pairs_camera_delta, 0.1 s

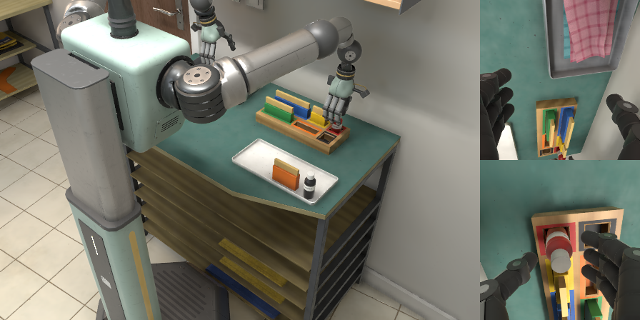R 338 -155 1615, -3 81 59, -64 43 -63, 54, tips 0 -36 145, 23 32 147, 0 36 147, -23 33 147. L -68 -381 1730, 27 68 69, 61 -67 42, 110, tips 0 65 145, 23 -62 147, 0 -63 146, -23 -63 147. Base. Camera 1016, -1 -77 -64

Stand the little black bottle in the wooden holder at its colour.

R: position x=-6 y=-19 z=-36 grip=+6 thumb thumb_x=+0 thumb_y=-4 thumb_z=+0 index index_x=+0 index_y=+5 index_z=+0 middle middle_x=+0 middle_y=+3 middle_z=+0 ring ring_x=+0 ring_y=+4 ring_z=+0 | L: position x=+0 y=+0 z=+0 grip=+1 thumb thumb_x=+0 thumb_y=+0 thumb_z=+0 index index_x=+0 index_y=+0 index_z=+0 middle middle_x=+0 middle_y=+0 middle_z=+0 ring ring_x=+0 ring_y=+1 ring_z=+0 | base forward=+0 left=+0 turn_left=+0.0
